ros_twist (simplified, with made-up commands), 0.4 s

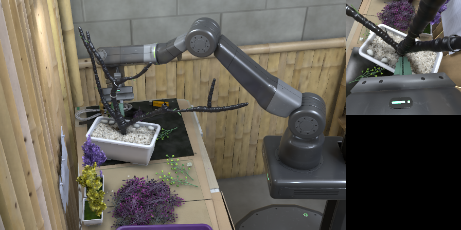R 694 -67 867, -14 65 -75, 94 32 9, 2. Base. Camera 475 1307 1906, 2 -81 -59, -100 -2 0

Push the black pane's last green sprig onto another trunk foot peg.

twist: {linear: {x: -0.001, y: -0.002, z: 0.005}, angular: {x: 0.00, y: 0.00, z: 0.00}}
gripper: {position: 0.013}
cmd_vel: {linear: {x: 0.000, y: 0.000}, angular: {z: 0.000}}
